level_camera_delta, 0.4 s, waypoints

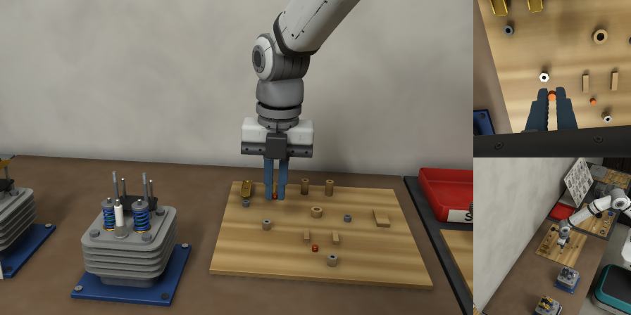R 65 364 701, 0 100 0, 99 0 -12, 9. Base. Camera 450, 0 40 92, 100 0 0

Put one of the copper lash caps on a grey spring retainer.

R392419448500500500491 B500500500
